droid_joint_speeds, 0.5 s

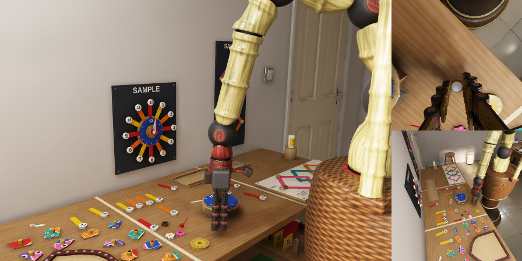R joints -36 16 49 102 -1 12 -14, 375 250 41, 1 0 -100, -77 64 -1, 20. Torso joints 267. Base. Camera -316 890 527, 77 -61 -21, -62 -78 1

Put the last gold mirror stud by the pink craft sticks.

[0.55, -0.19, 0.05, 0.26, 0.02, -0.12, -0.57, 0.87, 0.000, 0.000, 0.000, 0.000]
